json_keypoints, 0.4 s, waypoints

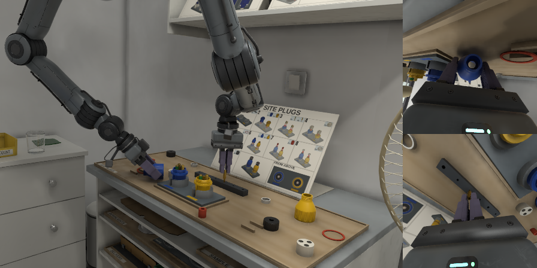R 402 -74 71, 0 0 -100, -82 58 0, 9. L 260 109 35, 59 -40 -70, 57 82 0, 53. Base. Camera -390 -792 398, 67 71 -20, 73 -68 6
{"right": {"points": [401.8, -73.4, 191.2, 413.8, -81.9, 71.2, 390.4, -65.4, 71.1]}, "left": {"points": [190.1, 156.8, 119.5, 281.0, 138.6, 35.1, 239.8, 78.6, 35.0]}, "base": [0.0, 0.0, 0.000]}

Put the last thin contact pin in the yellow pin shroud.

{"right": {"points": [397.7, -72.6, 217.9, 406.2, -78.5, 97.9, 389.8, -67.0, 97.8]}, "left": {"points": [199.6, 157.6, 139.7, 279.3, 130.7, 48.5, 238.1, 83.0, 48.4]}}
